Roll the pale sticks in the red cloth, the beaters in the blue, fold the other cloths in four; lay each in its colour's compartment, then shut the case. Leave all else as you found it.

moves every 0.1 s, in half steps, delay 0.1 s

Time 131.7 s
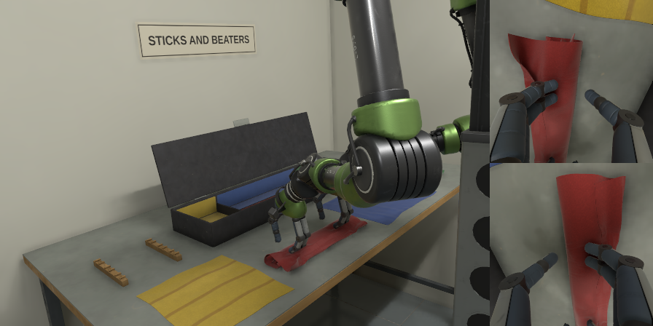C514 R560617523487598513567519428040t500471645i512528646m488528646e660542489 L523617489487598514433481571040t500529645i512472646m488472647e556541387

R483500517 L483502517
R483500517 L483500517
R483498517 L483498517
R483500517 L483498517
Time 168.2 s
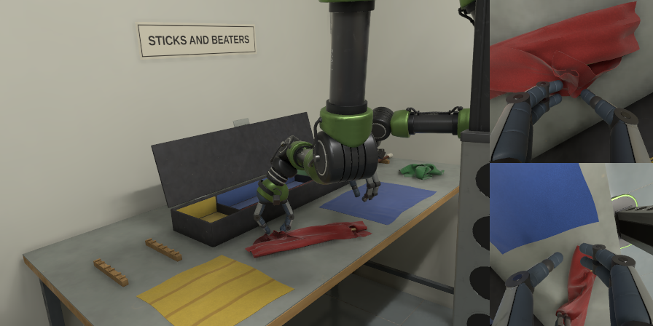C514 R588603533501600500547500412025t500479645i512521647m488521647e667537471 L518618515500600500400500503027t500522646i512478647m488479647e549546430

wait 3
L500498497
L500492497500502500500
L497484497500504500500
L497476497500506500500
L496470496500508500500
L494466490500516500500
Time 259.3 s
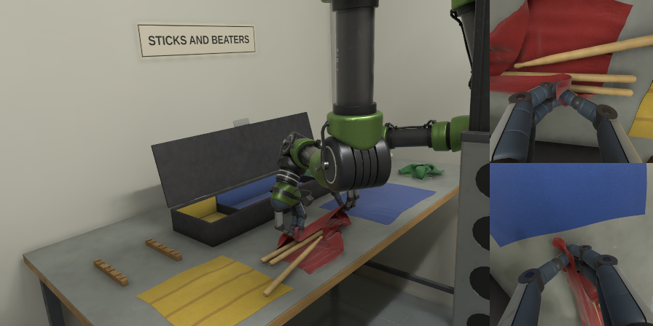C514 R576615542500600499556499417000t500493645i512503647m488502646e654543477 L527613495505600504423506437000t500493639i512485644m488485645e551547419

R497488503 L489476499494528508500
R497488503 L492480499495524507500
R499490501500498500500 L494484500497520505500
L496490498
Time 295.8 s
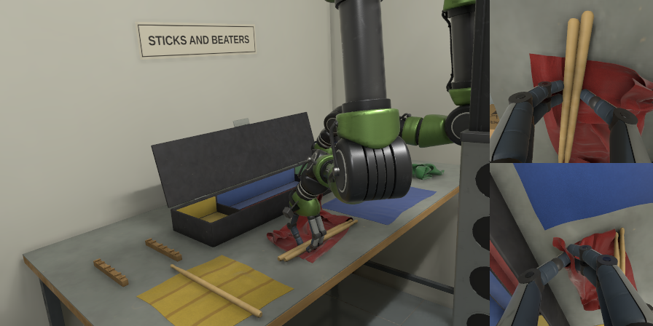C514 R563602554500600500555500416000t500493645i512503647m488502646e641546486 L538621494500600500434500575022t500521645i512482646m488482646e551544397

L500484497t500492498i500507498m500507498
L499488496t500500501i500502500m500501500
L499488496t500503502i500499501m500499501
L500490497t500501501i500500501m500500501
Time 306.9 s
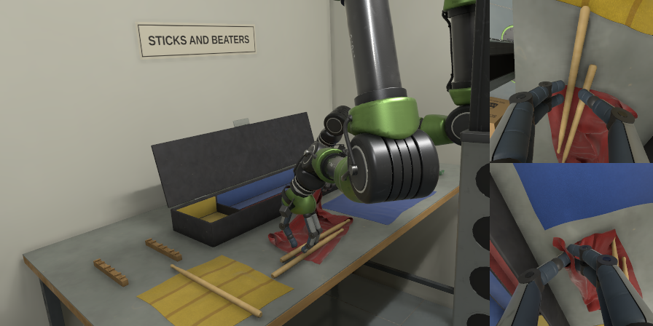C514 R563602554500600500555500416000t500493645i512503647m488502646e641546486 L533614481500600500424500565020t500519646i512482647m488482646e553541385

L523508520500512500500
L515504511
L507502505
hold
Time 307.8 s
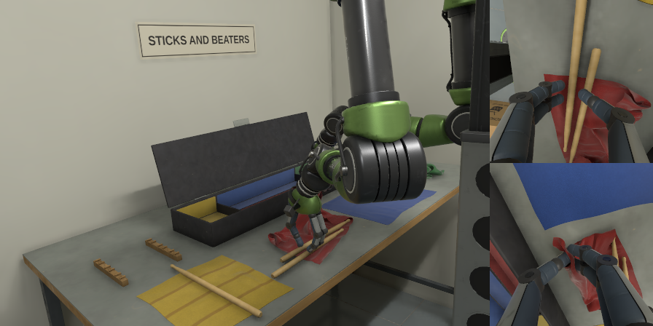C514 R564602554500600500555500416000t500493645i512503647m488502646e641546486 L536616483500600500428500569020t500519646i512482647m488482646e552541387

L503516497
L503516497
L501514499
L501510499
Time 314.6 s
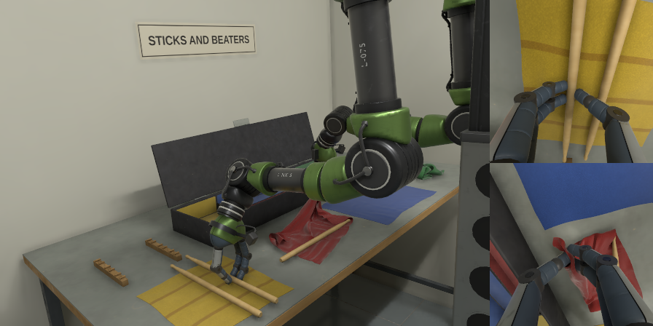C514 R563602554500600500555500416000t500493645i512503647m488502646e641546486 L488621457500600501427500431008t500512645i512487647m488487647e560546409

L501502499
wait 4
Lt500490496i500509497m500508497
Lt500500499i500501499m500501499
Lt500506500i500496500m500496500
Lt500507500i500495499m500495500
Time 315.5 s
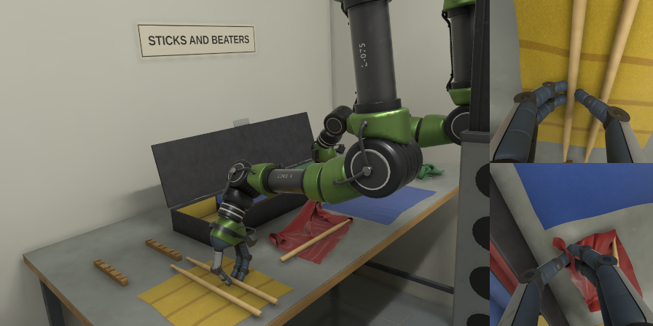C514 R563602554500600500555500416000t500493645i512503647m488502646e641546486 L488621457500600501427500432012t500515645i512486647m488486646e560546409

Lt500506501i500495500m500495500
Lt500503500i500498500m500498500
hold
hold
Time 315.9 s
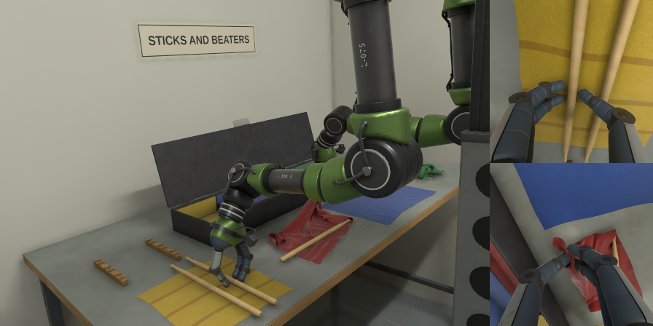C514 R563602554500600500555500416000t500493645i512503647m488502646e641546486 L488621457500600501427500432021t500520645i512482646m488482646e560546409

Lt500499500
Lt500500501
Lt500497499i500503499m500503499
Lt500494498i500506499m500506499
Lt500500501i500499500m500500501
L501498499t500502501i500498501m500498501
L501488499
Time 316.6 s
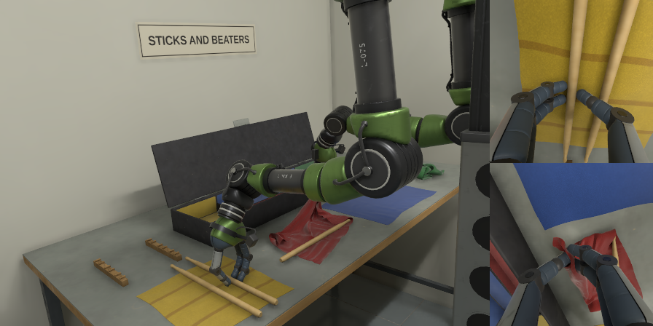C514 R563602554500600500555500416000t500493645i512503647m488502646e641546486 L488621457500600501427500432014t500516644i512485646m488485646e560546409

L501478499
L501468499
L501468499
L501476499
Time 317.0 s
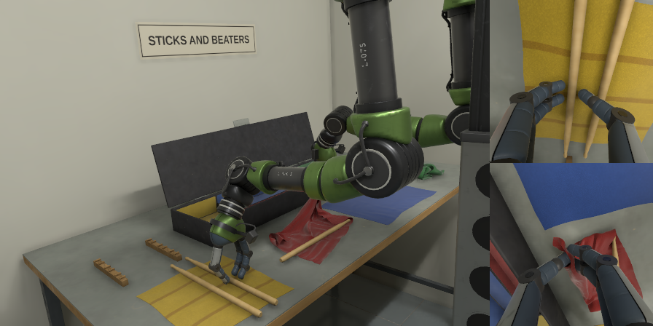C514 R563602554500600500555500416000t500493645i512503647m488502646e641546486 L488619457500600501427500432020t500519646i512482647m488482647e561546409

hold
hold
hold
L507492505500508500500
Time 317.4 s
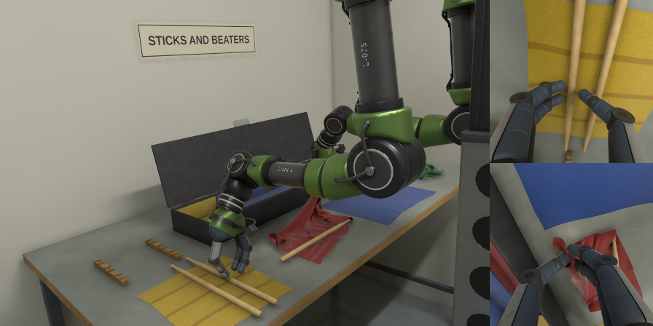C514 R563602554500600500555500416000t500493645i512503647m488502646e641546486 L488616456500600501427500432020t500519646i512482647m488482647e561546408

L515482511500516500500
L529470520500526500500
L537466526500534500500
L545472532500540500500
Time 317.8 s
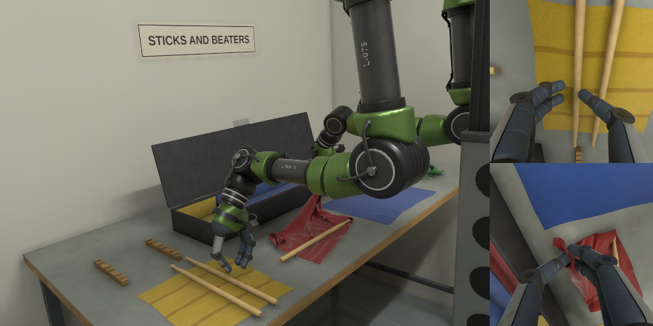C514 R563602554500600500555500416000t500493645i512503647m488502646e641546486 L491613459500600500421500439020t500519646i512482647m488482647e562545407

L549484534500542500500
L550492536500542500500
L550498536500542500500
L550498538500542500500
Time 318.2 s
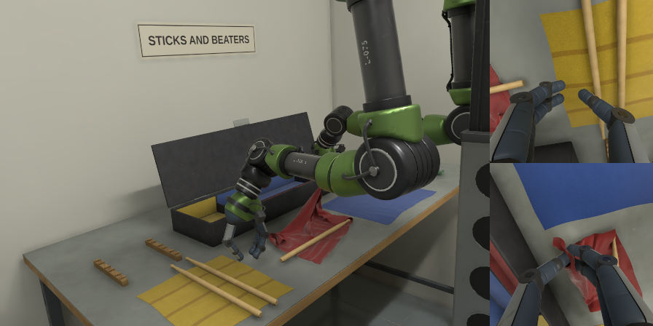C514 R563602554500600500555500416000t500493645i512503647m488502646e641546486 L500610466500600500407500463020t500519646i512482647m488482647e563544400

L550500538501542499500
L552500537501542499500
L550500536501542499500
L550498538501542499500
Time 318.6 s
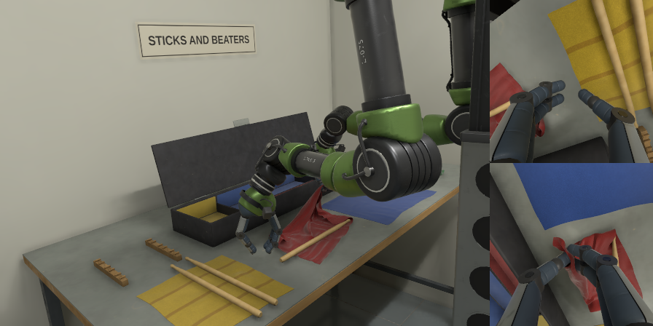C514 R563602554500600500555500416000t500493645i512503647m488502646e641546486 L507610472500600500401500485020t500519646i512482647m488482647e561544397

L550498538501542499500
L550498538501542499500
L550500538500542500500
L550500538500540500500
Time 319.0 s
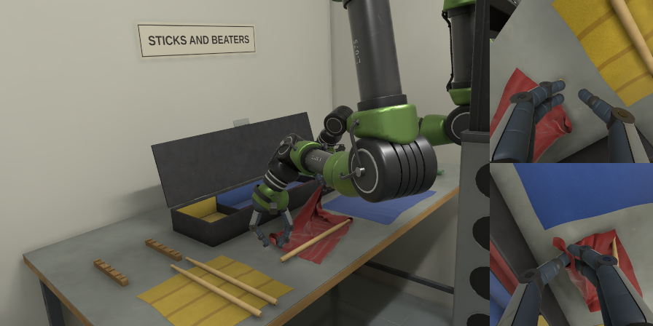C514 R563602554500600500555500416000t500493645i512503647m488502646e641546486 L517610479500600500401500513020t500519646i512482647m488482647e558544395

L552500537500542500500
L550498536501542499500
L550498536501542499500
L549498537501542499500
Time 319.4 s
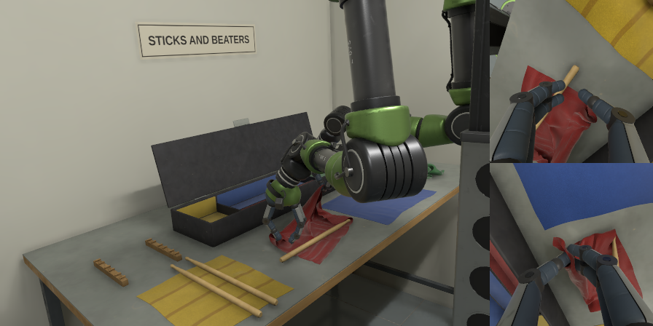C514 R563602554500600500555500416000t500493645i512503647m488502646e641546486 L524610485500600499406500534020t500519646i512482647m488482647e555544395

L550500538501542499500
L553502541501540499500
L556506542501538499500
L551512540500534500500
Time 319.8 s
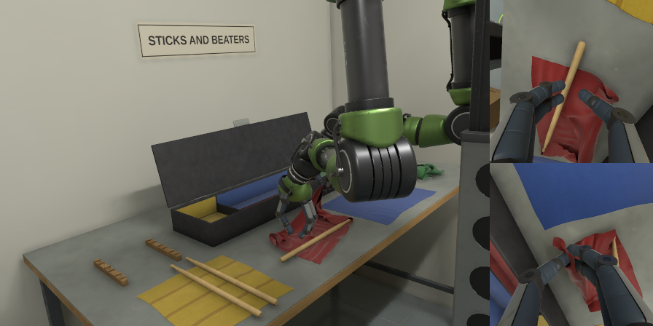C514 R563602554500600500555500416000t500493645i512503647m488502646e641546486 L534610493500600500419500558020t500519646i512482647m488482647e552544397

L547516538500528500500
L543520534500522500500
L541520531501518499500
L534516526501514499500
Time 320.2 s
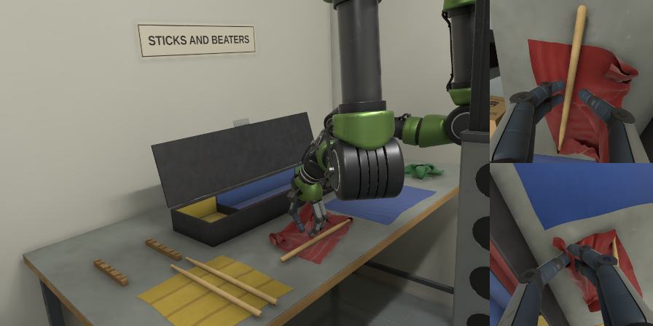C514 R564602554500600500555500416000t500493645i512503647m488502646e641546486 L541613499499600500428500570020t500519646i512482647m488482647e550545402

L524512518501510499500
L515506511
hold
hold
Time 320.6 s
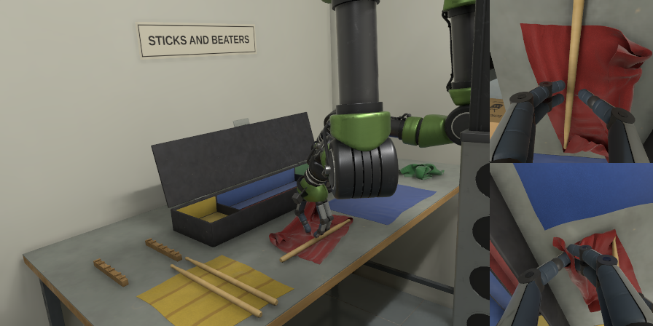C514 R564602554500600500555500416000t500493645i512503647m488502646e641546486 L545615502500600500431500573020t500519646i512482647m488482647e550546404

L501500499
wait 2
L500504497
L500508497
L499516496
L497520497
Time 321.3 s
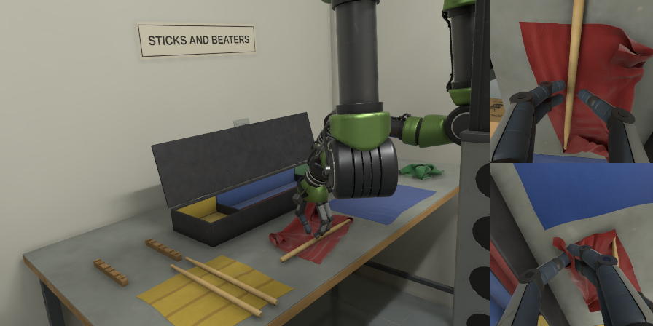C514 R564602554500600500555500416000t500493645i512503647m488502646e641546486 L545616502500600500431500573020t500519646i512482647m488482647e550546404

L499520499500498500500
L500518497
L501514499
L500514497
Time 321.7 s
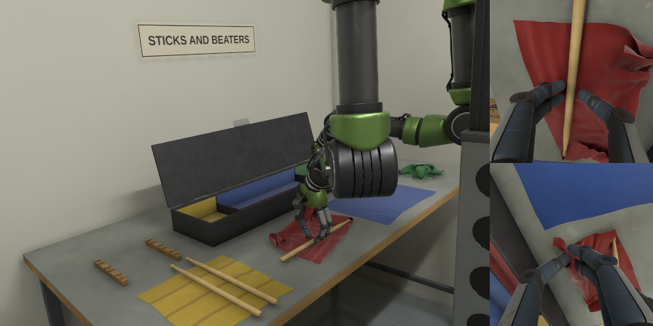C514 R564602554500600500555500416000t500493645i512503647m488502646e641546486 L544620502500600500431500572020t500519646i512482647m488482647e550546405

L501512499
L501508499
L501504499
hold
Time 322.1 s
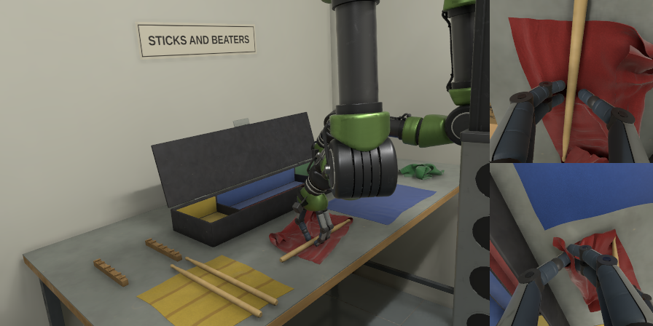C514 R564602554500600500555500416000t500493645i512503647m488502646e641546486 L544622502500600500431500572020t500519646i512482647m488482647e550546405

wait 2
Li500499500
Lt500495500i500505500m500505500
hold
Lt500495500i500505500m500505500
Lt500495500i500505500m500506500
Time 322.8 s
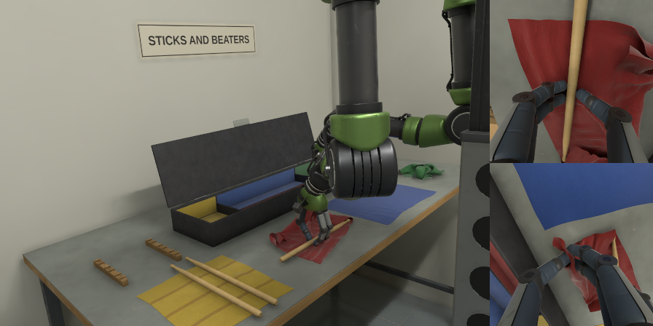C514 R564602554500600500555500416000t500493645i512503647m488502646e641546486 L544622502500600500431500572013t500515646i512486647m488486647e550546405

Lt500499500i500501500m500501500
Lt500493497i500506498m500506498
Lt500486495i500511496m500511496
Lt500483492i500514494m500514494
Lt500484493i500513495
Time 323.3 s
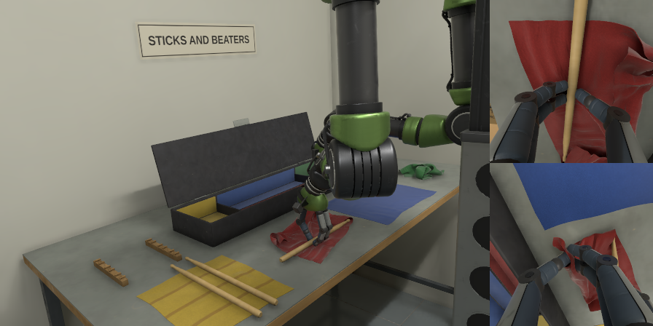C514 R564602554500600500555500416000t500493645i512503647m488502646e641546486 L544622502500600500431500572009t500513645i512487647m488487647e550546405

hold
Lm500513495
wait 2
L500498497
L499496496
L495490494
L492486491
L484486482
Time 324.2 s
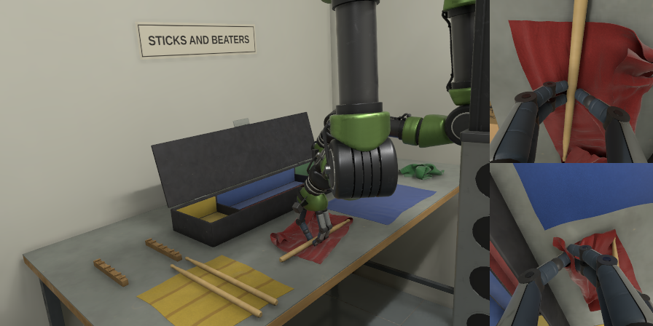C514 R563602554500600500555500416000t500493645i512503647m488502646e641546486 L544621501500600500431500572008t500513645i512487647m488488647e550546404

L475488474
L469492468
L467492468
L463492461500496500500
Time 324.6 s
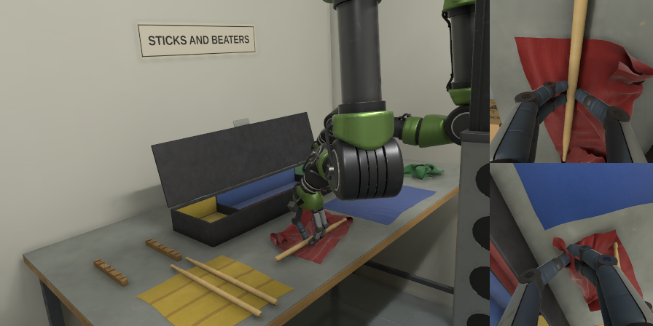C514 R564602554500600500555500416000t500493645i512503647m488502646e641546486 L540619497500600500431500572008t500513645i512487647m488488647e551545400

L453488456500490500500
L442486444499482501500
L433484439500474503500
L429482435501468501500
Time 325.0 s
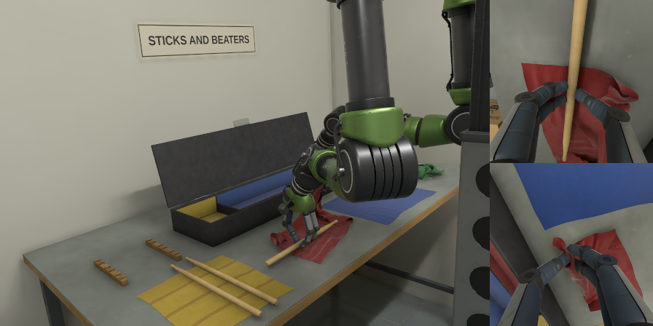C514 R563602554500600500555500416000t500493645i512503647m488502646e641546486 L531617490500600500426500567008t500513645i512487647m488488647e554543393

L430484436501466501500
L439486447500462500500
L452492457499460501500
L462496469499456501500
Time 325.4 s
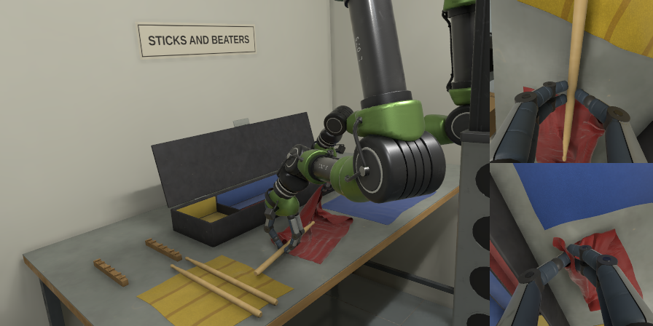C514 R564602554500600500555500416000t500493645i512503647m488502646e641546486 L520615480501600501414500551008t500513645i512487647m488488647e560542390

L469498477499456501500
L471500480499456501500
L473500481499456501500
L473500481499456501500
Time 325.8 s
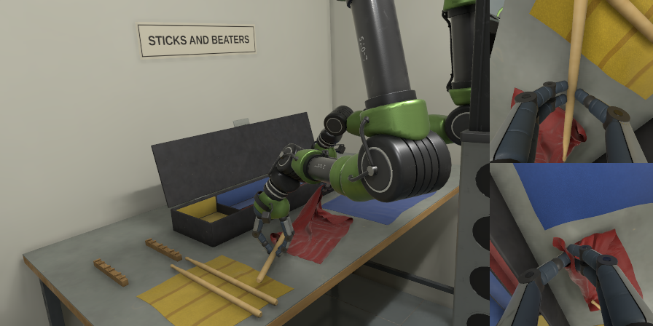C514 R564602554500600500555500416000t500493645i512503647m488502646e641546486 L514614476500600500405500530008t500513645i512487647m488488647e561542391

L474500483500456500500
L476500482500458500500
L474500483500458500500
L474500483499456501500
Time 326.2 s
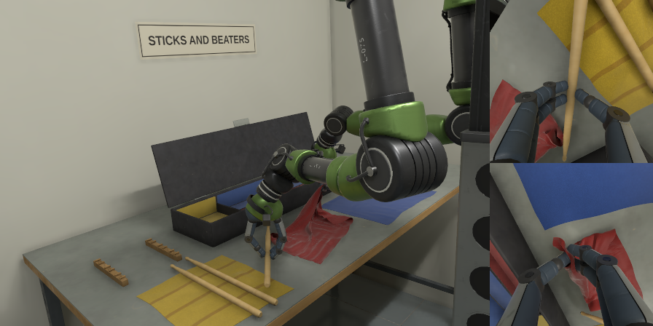C514 R563602554500600500555500416000t500493645i512503647m488502646e641546486 L510615473501600500400500504008t500513645i512487647m488488647e562543394

L474500483499456501500
L476500482499456501500
L474500483500456500500
L476500482500456500500
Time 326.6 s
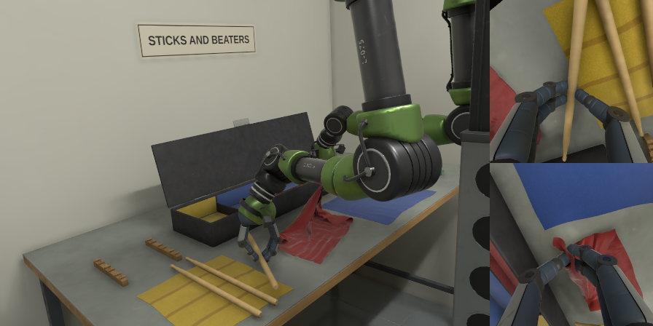C514 R563602554500600500555500416000t500493645i512503647m488502646e641546486 L505615470500600500402500478008t500513645i512487647m488488647e561544398

L474500480500456500500
L474500483499458501500
L474502483499458501500
L478512485499458501500
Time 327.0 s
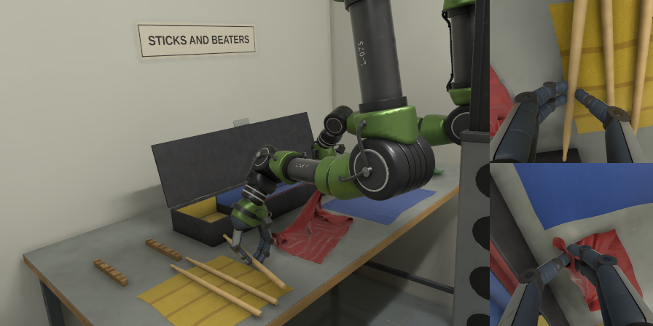C514 R563602554500600500555500416000t500493645i512503647m488502646e641546486 L500615467500600500413500451008t500513645i512487647m488488647e560545404

L482520489500460500500
L489526494500470500500
L495526497500480500500
L499520499
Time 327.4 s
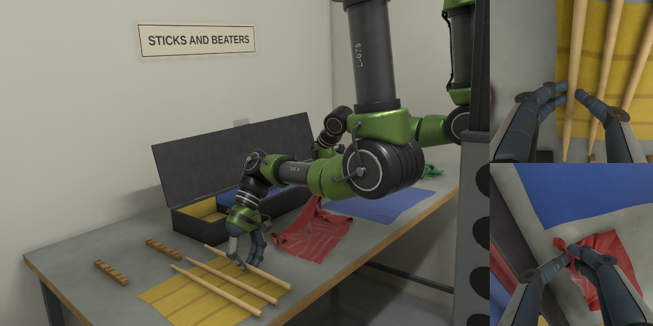C514 R563602554500600500555500416000t500493645i512503647m488502646e641546486 L497619465500600500425500433008t500513645i512487647m488488647e559546408

L500514497
L501508499
hold
hold
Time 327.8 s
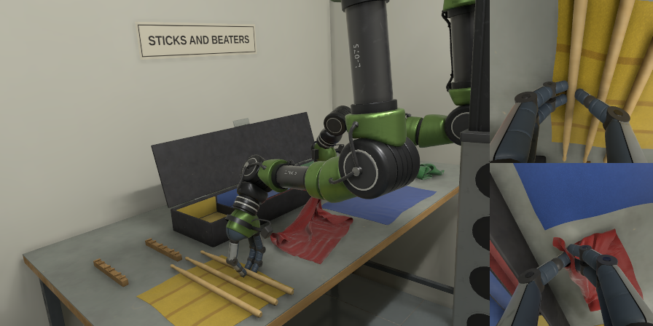C514 R563602554500600500555500416000t500493645i512503647m488502646e641546486 L497621465500600500427500431008t500513645i512487647m488488647e558546408

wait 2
Lt500490495i500508496m500508496
Lt500499499i500501499m500501499
Lt500505500i500495500m500495500
Lt500506500i500495500m500494500
Lt500506500i500495500
Lt500503500
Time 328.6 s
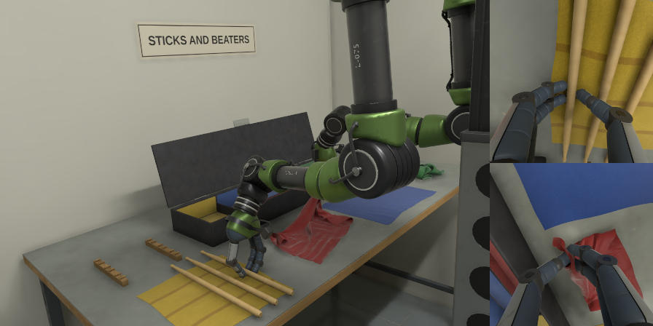C514 R563602554500600500555500416000t500493645i512503647m488502646e641546486 L497621465500600500427500431017t500518645i512484646m488483647e558546408

Li500499500m500499500
Lt500499500
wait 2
L501488499
L501476499
L501468499
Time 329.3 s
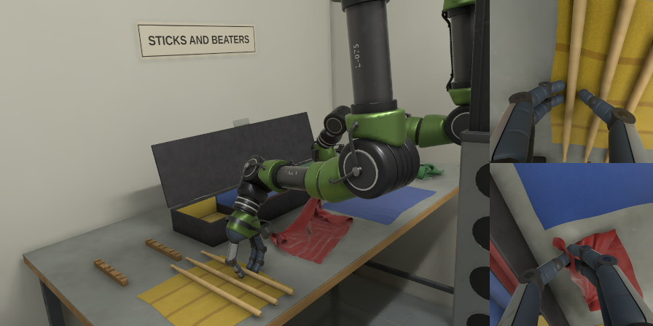C514 R563602554500600500555500416000t500493645i512503647m488502646e641546486 L497621465500600500427500431020t500519645i512482646m488482647e558546408

L501468499
L501478499
L501488499
hold
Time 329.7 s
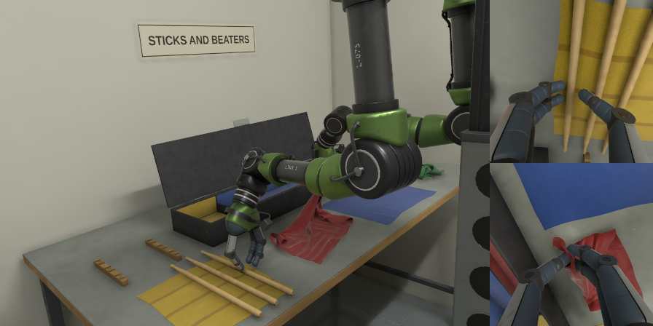C514 R563602554500600500555500416000t500493645i512503647m488502646e641546486 L497616465500600500427500431020t500519645i512482646m488482647e559546407

hold
L505488506500508500500t500505500i500495500m500495500
L508476515500516500500t500507500i500493500m500493500
L514462528500526500500
